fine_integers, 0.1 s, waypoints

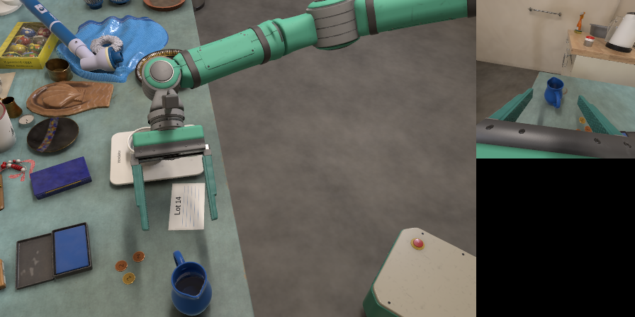R 472 607 898, -64 61 -47, 69 72 1, 112. Camera 142 898 1547, 38 -54 -75, -82 -58 1
47195,60734,89849,-7747,-19451,-4730,11210

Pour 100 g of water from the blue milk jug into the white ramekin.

46917,60747,90081,-7787,-19383,-4657,11210
